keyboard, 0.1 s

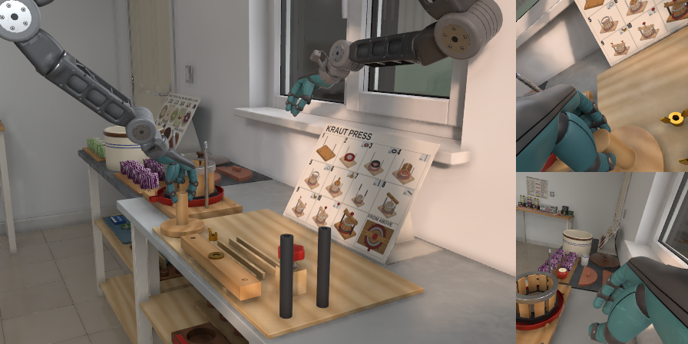R 100 154 1450, -45 89 6, -28 -20 94, 20, tips 15 29 124, 23 64 125, 6 64 126, -10 40 66. L -199 363 1291, -1 100 1, -72 0 -69, 24, tips 15 -27 124, 24 -66 126, 6 -66 125, -10 -40 62. Base. Camera 466, 0 22 97, 100 0 0

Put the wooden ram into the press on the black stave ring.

L> r1 x15
